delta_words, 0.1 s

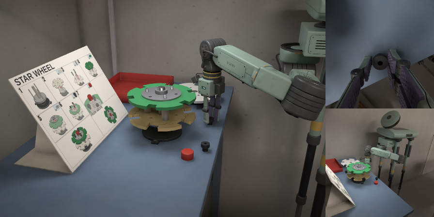R 164 489 1070, 0 100 0, 73 0 68, 28. Base. Camera 1380, -1 39 92, 100 1 0

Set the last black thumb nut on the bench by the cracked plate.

R right 0 tipaway 0 open 8
